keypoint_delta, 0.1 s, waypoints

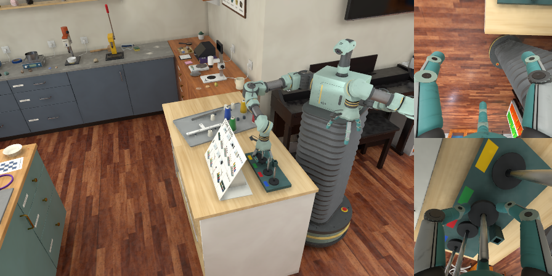R 276 1168 1424, 0 100 0, 96 0 28, 54, tips 0 -34 146, 31 17 146, -30 17 146. L 630 855 1222, 0 100 0, -72 0 70, 142, tips 0 82 147, 71 -41 147, -71 -41 147. Base. Camera 1232, -3 57 82, 100 5 0

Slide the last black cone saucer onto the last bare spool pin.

R501521501513500503486501494t500506499i491495498m508495498 L500500500499500501499500501 B500500500
